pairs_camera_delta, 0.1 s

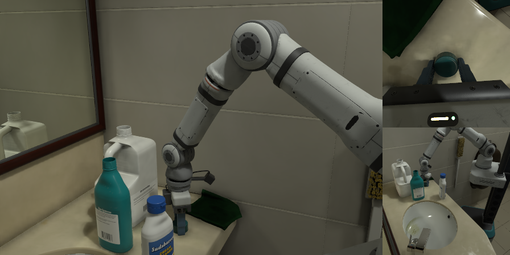R -33 281 1009, 1 96 30, 19 29 -94, 46. Camera 572, -1 -96 -29

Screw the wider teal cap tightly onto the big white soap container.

position x=+1 y=-22 z=-6 rotation rx=+0.0 ry=-1.0 rz=-0.3 grip=-10
